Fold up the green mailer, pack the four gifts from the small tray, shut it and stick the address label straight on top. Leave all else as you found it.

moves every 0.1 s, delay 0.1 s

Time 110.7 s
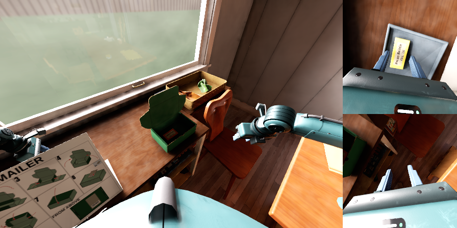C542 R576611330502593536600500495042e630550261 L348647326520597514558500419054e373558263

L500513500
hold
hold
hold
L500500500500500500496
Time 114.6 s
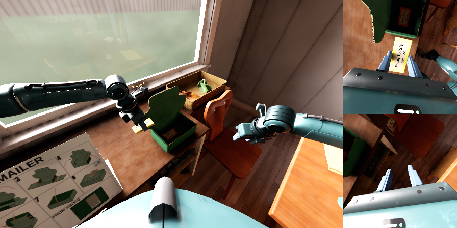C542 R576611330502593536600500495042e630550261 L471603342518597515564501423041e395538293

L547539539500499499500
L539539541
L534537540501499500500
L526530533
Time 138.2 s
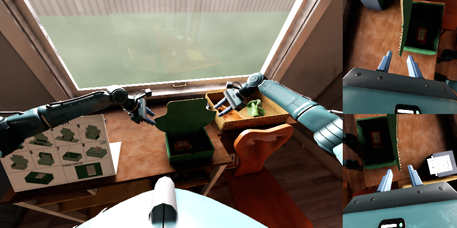C542 R560608371445583506483482597042e605561295 L478609357550583524517518403042e397558292

R493512492493500498500 L508512493493500499500
R497507494 L505506495496500499500
R499502497498500500500
L500500500
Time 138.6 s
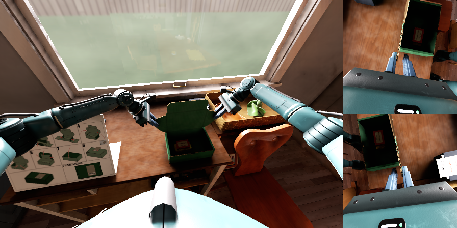C542 R557613369447585499483491598014e602563297 L481614356551584517517509402015e401561294

R500500500500500500485 L499500500500500500485
hold
hold
hold
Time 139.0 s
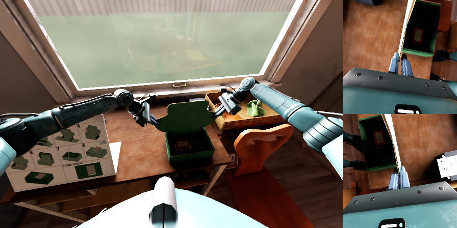C542 R557613369447584498483491598003e602563297 L481614356551584517517509402004e401561294

hold
hold
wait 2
R500500497500508501500 L502500497500492499500
R500500493500518502500e523500480 L503500493500483499500e491496495
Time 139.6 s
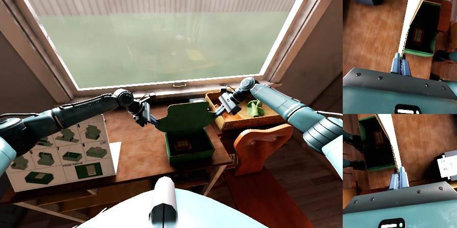C542 R557613368446584499484491598002e602563297 L481614356551584517519509402002e401561294

R500501489500526502500 L505501488500474498500e490496494
R499501487500532502500 L507501486500468497500
R497501486500536503500 L510502485500465497500
R496501486499537503500 L512501487499464497500
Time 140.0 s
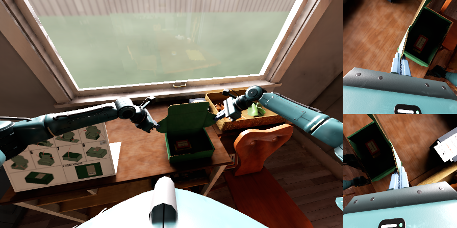C542 R556614363447582521525492596002e613564286 L483615352542582538556509418002e397561291

R493500487499536503500 L513501489499464496500
R490501488499535503500e508503486 L514501492500465496500
R488501489499535503500e500516490 L515501494500465496500
R486501490499535504500e494521496 L516501496500464496500
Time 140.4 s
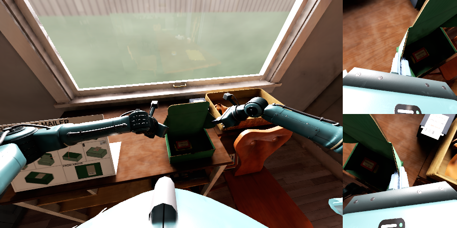C542 R553614358462581545572495570002e621562276 L488615347521580556591506458002e403568293

R485502491500536504500 L517501497500464496500
R484502492501535505500 L517502497502465496500e550516510
R486506490508530506500 L516505494509470496500e545516505
R490511487515523507500 L514510490516477498500
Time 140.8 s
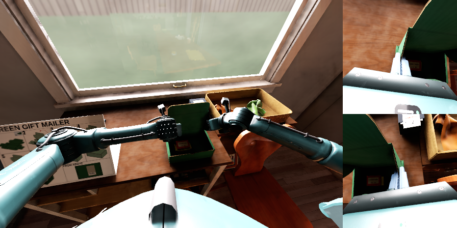C542 R548615354486578561597499523002e617572276 L494616346492578563599501511002e422576298

R495516485522513507500 L511515487522487500500
R499519485525504506500 L507519485525496502500
R501521485525500504500 L505520485525501503500e512516490
R501522487524499503500 L504521487524501504500e514515491
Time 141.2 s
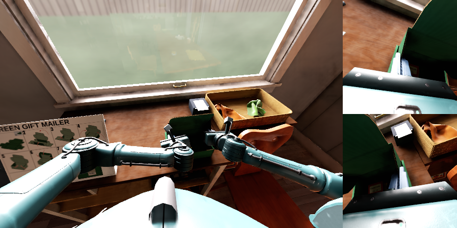C542 R547621349491551586600505507002e615583266 L497622341478552583596496528002e434584296

R501523489523499503500e492523471 L504522489524501504500e517516489
R500523490521499503500e489522476 L504521491522502504500
R499520492517499502500e486519484 L504518493518502503500
R498516495511499501500 L503513495513501502500
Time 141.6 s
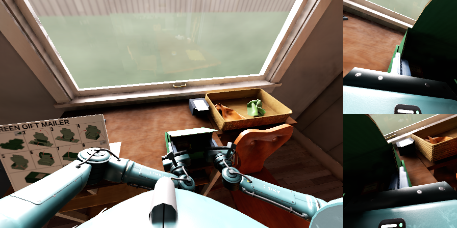C542 R548628345489518598599508509002e613592253 L498630337477519595596492525002e441591291

R498509497504499500500
hold
R498504499 L503501499499502501500
hold
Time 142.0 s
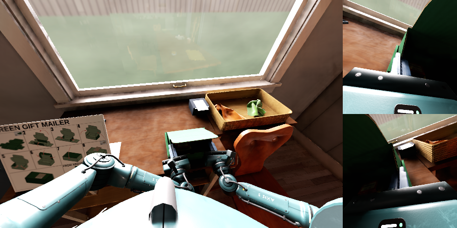C542 R548631344489509599599509510002e610596251 L498632336476510597596491525002e444593289

hold
L503501499499501501518
hold
L502501500
hold
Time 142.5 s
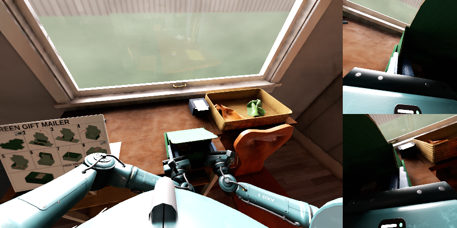C542 R547631344488509599599508511002e610596251 L499632336477510597597491524017e444594289

L501500493500501500500e497505496
L502499480e495513487
L493498474499501500500e483518482
L475495479497501500500e463516480
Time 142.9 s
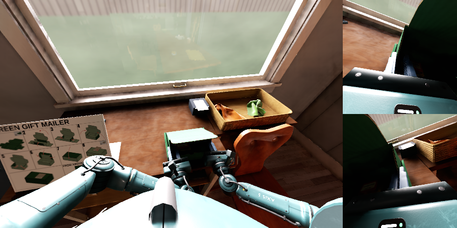C542 R547630344488509599599509511002e610596251 L499632332477511597597492523020e443596286

L469491491490505501500e448507484
L478484502479511501500
L489479506471515502500
L495477506469517502500
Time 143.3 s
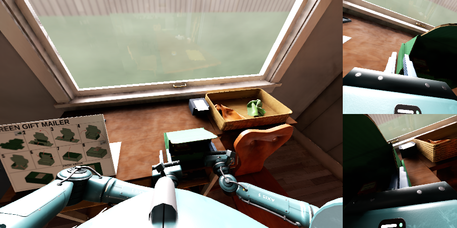C542 R547630344488509599599508511002e610596251 L490628327485527595599496516020e425598281

L497476505469517504500
L499472505469518506500e478462521
L501470504469518507500e487459524
L502468503469518508500
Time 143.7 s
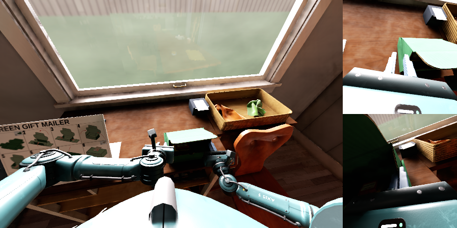C542 R547630344488509599599508512002e610596251 L488617330505567574600503491020e411584288

L501466503469519509500
L501466502470520509500e509459523
L509470503474523509540e519463523
L523481505481527510540
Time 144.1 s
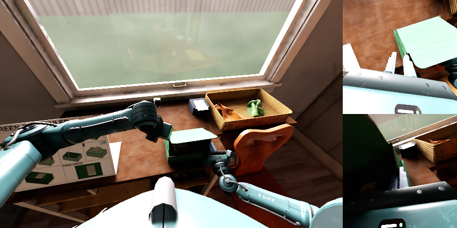C542 R547630344488509599599508512002e610596251 L489603331511593535592504462020e411567298

L535492507488532509540
L541498508492535508540
L543500509495535508539
L544501510496535507500
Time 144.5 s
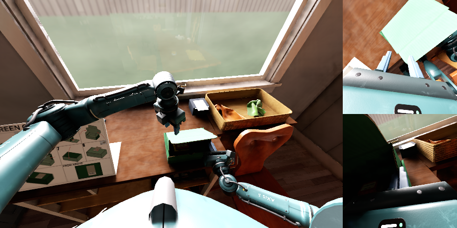C542 R547630344488509599599508512002e610596251 L502597333508599510566502425049e427558306

L541506510496533506500
L536513509497527505500
L528521506499518504500
L516528502500508502500
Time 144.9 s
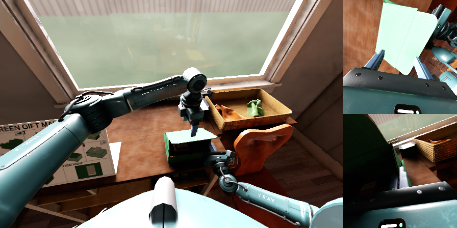C542 R547630344488509599599508512002e610596251 L519600337501600500524500403079e450554308

L506532499500502500493
L501532497500500499500
L500530495501499500494
L500528497503499500500
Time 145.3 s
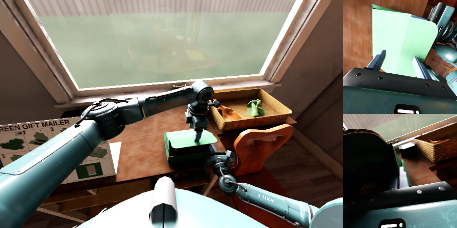C542 R547631344488509599599508512002e610596251 L524611337500600498516498401073e456559306

L499521499507500501500e495507499
L499515500513500502500e494502501
L499509501513499502500
L499505501508499501500
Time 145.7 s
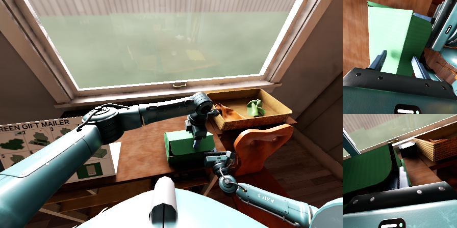C542 R547631343488509599599508512002e610596251 L524619335499600507517507402068e455562306

R501500501499501500500 L499503501
R501500501 L499503501501500500500
hold
hold
R501500501499501500518
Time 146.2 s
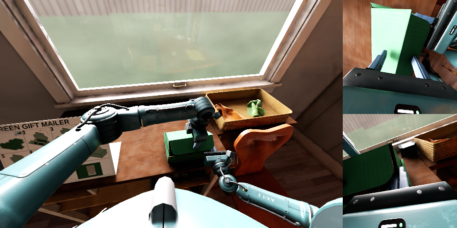C542 R547631344488510599599508512002e610596251 L525619336498599514517514402068e454562306

hold
hold
hold
hold
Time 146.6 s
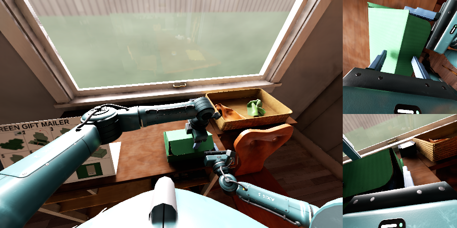C542 R547631344488511599599508511020e610596251 L524620335498599514517514402069e454562306

hold
R502501493
R506502480499499500500
R517501479498499499480
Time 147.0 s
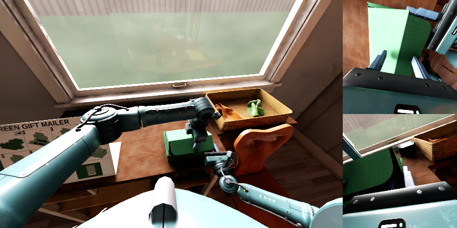C542 R548631342488511599599508511020e610595250 L524620335498599514517514402069e454562306

R532499491496499499500
R532497505490499498500
R516498511482498498500
R502497513477497497500e513474520
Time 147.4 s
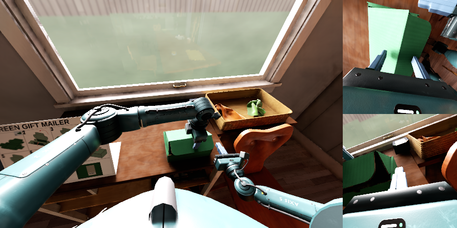C542 R558631338487519597599507512000e619586247 L524620336498599514517514402069e454562306

R497498512475497497500e510474526
R497498510475497497500e507474529
R497498508475497497500
R497498509474497496500
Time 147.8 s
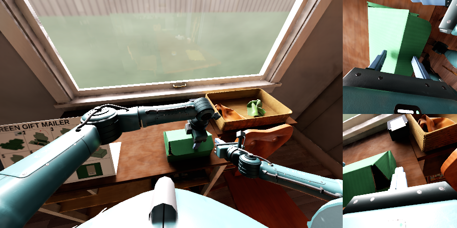C542 R558630343485555582599507514000e623576257 L524620336498599514517514402069e454562306

R497498508473496496500
R496497508472496497500
R496496508469497496500
R495496507466496496500
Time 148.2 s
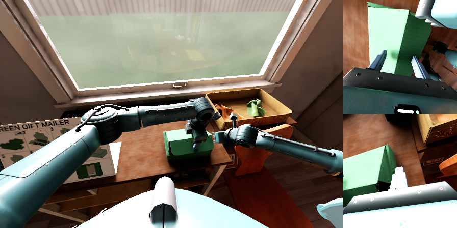C542 R557629347486583554599507516000e622569269 L524620336498599514517514402069e454562306

R491501506465495500500
R487506506467495505500
R486511504473495508500
R487515503480496509500
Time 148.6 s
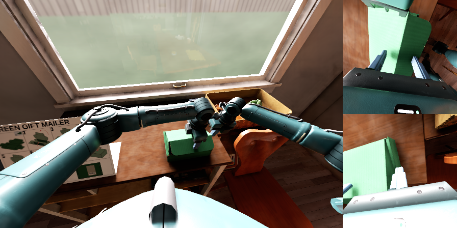C542 R553630350482598508597517518000e611568286 L524620335498599514517514402069e454562306

R492518501489499506500
R497519500496500502500
R500519499
R501519500
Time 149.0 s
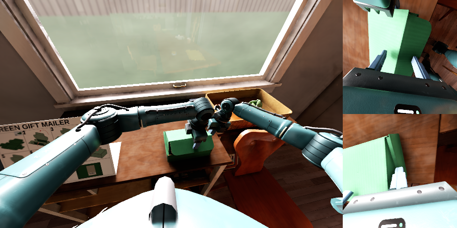C542 R550636351475597494595526517000e603572292 L524620336498599514517514402069e454562306

R501520499
R502520499
hold
R502520499
L500502504501500501487
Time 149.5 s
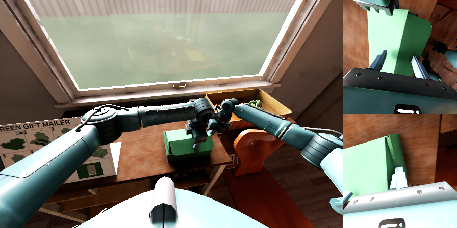C542 R550636352473596494595527518000e603573292 L524620336498599514517514403069e454562307

L496504508507500502500
L494506512513500502483
L493506515517499503500
L495504515518499503492
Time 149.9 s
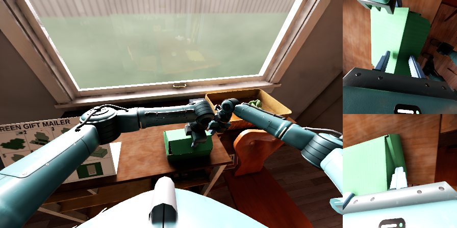C542 R550636352473596495595527518000e603573293 L523621337496597523517524404048e453562307

L496503515517500504500
L497502513515500503500
L498502510510500502500
hold
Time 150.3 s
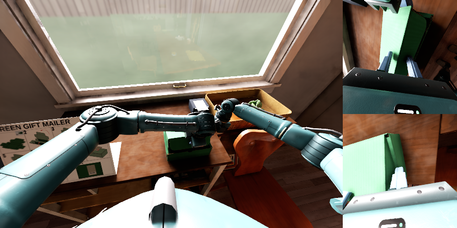C542 R550636352473596495595527518000e603573293 L522621341492589545516546413040e453562307

hold
hold
L498505508502500501497
L497508510505500501496
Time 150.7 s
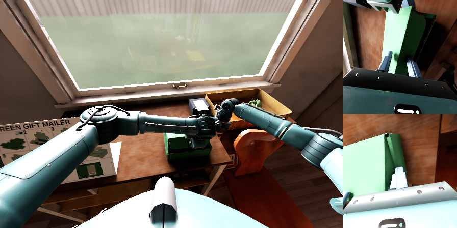C542 R550636352473596495595527518000e603573293 L522621342492587548515549414040e453562307

L498511507508500502500
L499513502509500502500
L501514499508500501500
L501515498505500501500
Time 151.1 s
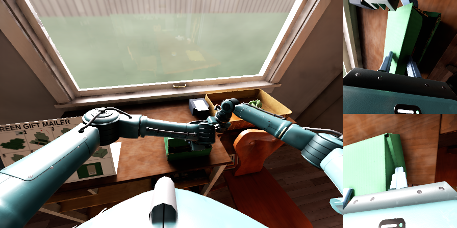C542 R550636352473596495595527518000e603573293 L522624342491582557514558419037e454563306

L501516498498500500500
L501516497492500499500
L501515498487500498500e498502500
L501514499485500498500
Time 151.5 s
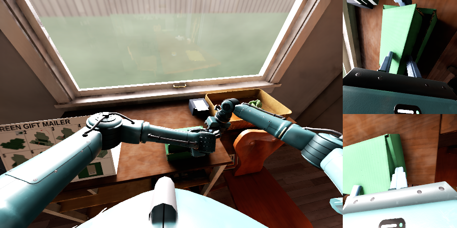C542 R550636352473596495595527518000e603573293 L522629340491582556514557419037e455566305

L500509501490500498500
hold
hold
hold
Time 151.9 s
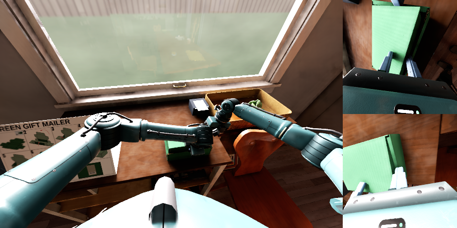C542 R550636352473596495594528518000e603573292 L522631339493589545515546412038e454566305

L500504500494500500522
L500503497489500499500
L501502496487500498500
L502501495486500498500
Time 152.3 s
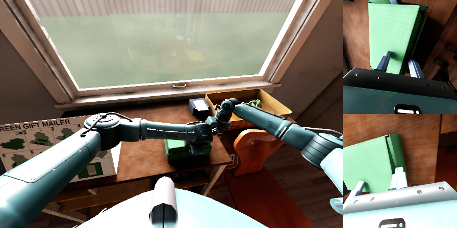C542 R550636352473596495594528518000e603573292 L522632338493592538515539409053e453566305

L502500495486500498500
R503518498 L502501494486500498500
R505508499 L501503495486500498500
R508495499499500498530 L501505497486500498500
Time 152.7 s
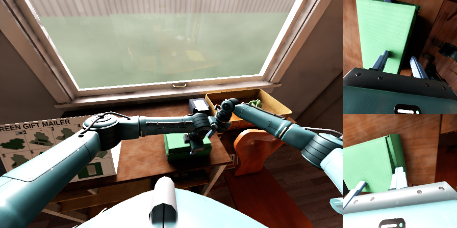C542 R550636352473596495595527518000e603573292 L523631335497598520516520403060e453567305

R514482498e512487496 L501506499488500498500
R519470497 L501506498491500498500
R528472493 L501508498495500499500
R534479491 L500511499
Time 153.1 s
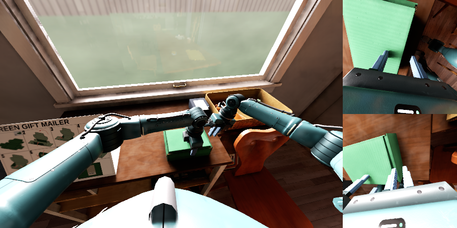C542 R555629350475597494595526518021e607568290 L523633333500600502517502401060e454569303

R532484491 L500511499
R523488493 L500510499
R512494496
L500504499499500500500
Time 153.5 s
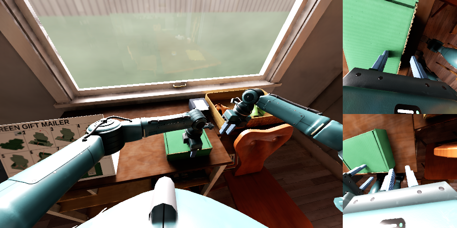C542 R567621347475597494595526518030e615564284 L523637332500600501517501401060e455570303

hold
hold
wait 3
R501502501
hold
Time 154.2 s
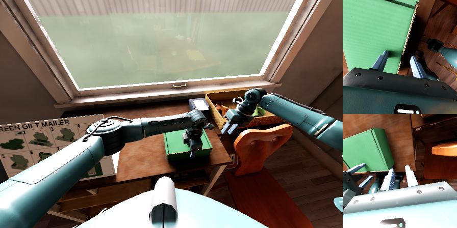C542 R568620346475597494595526518030e615563283 L523637332500600501517501401060e455570303

hold
hold
R497502507502506503500 L500498499
R494503516505513507500 L500491500
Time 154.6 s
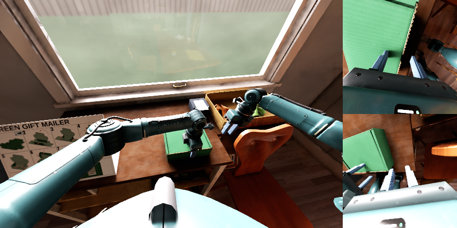C542 R568621347474596494595526517030e615563283 L523637332500600501517501401060e455570303

R492504524508520510500 L499483502500500500500
R490504529510525513500 L497479504501500500460
R489505532511527515500 L493480510503500500460
R490505535512528515500e501509493 L490484515505500501460
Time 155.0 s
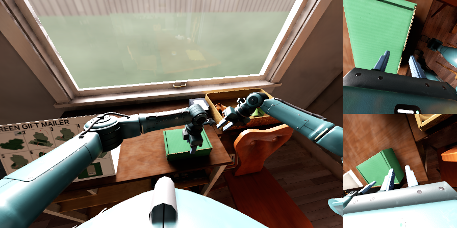C542 R565622356462592512592538496030e616566281 L522631333500600501516501401053e453568304

R490505536512528515500e499510495 L487487519507500501460
R491504535512529516500 L486488520508500501464e489488505
R491503535512529516500 L486489520508500501500e489488505
R492503535512529516500 L486489520507500502500
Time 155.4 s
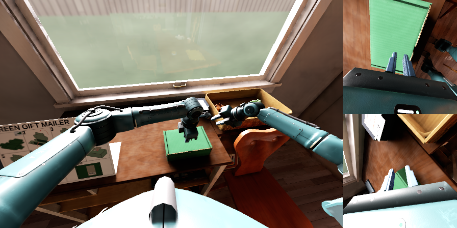C542 R560624372455575548570563466030e615571279 L517624341498599512516512402013e449564306

R492504534512528516500 L486489520507500502500
R492504533512528515500 L486488520508500501500
R493504532511528515500 L487489519508500501500
R494503529511526514500 L487490518507500501500
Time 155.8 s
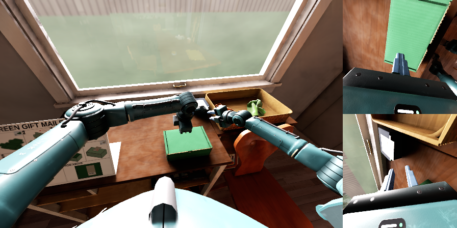C542 R557626387466556575537582456030e609580279 L511618350496597523516523404000e445559307

R497504523509522511500 L490492515505500501500
R498504516506517508500 L492493512504500501500
R500503509503510505500 L495496507
L498499502501500500500
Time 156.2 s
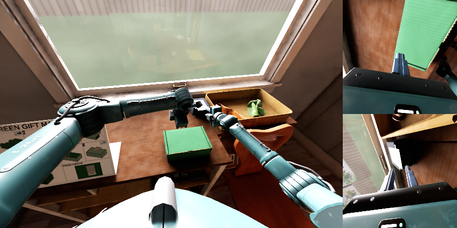C542 R555626396481543588511590459030e593597277 L507615356495595530516530406000e442557308

R501500500501501500500
hold
R499500500
hold
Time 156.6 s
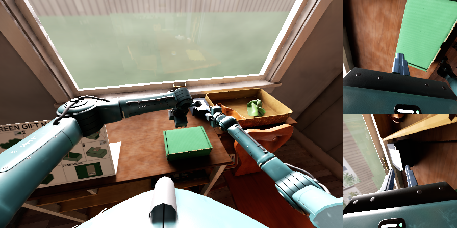C542 R556626396482542589510591460030e590599277 L506615356495595531516531406000e441557308

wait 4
R500499500
hold
hold
hold
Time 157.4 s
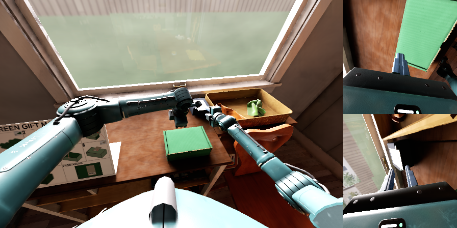C542 R556626396482542589510591460030e590599277 L506615356495595530516531406000e441557308

R499504506506501501500
R498508512513501503500
R497512514515501504500
R497510515515501504500
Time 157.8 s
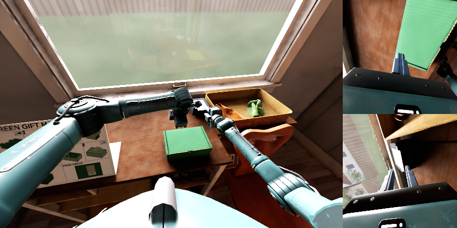C542 R555628400482530594507595471030e585601276 L506615356495595530516531406000e441557308

R496508514510501502500
R496506515505501501500
R497504516
R497504515
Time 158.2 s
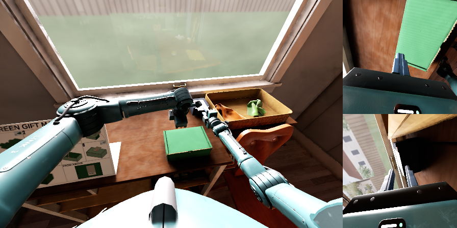C542 R554631407483517597503599483030e574603280 L506615356495595530516531406000e441557308

R498502509
hold
hold
R500500500500500500470
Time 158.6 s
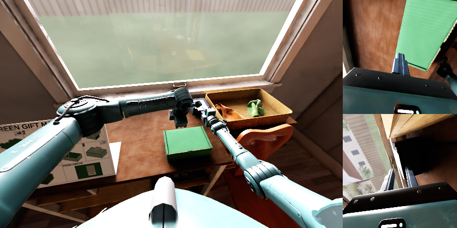C542 R553632410483517597503599483030e570600285 L506615356495595530516531406000e441557308

hold
hold
hold
hold
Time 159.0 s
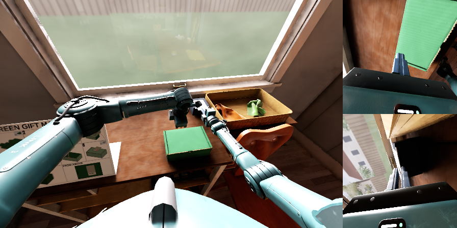C542 R553632410483517597503599483004e570600285 L506615356495595530516531406000e441557308

hold
hold
hold
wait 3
R501494499499500500500
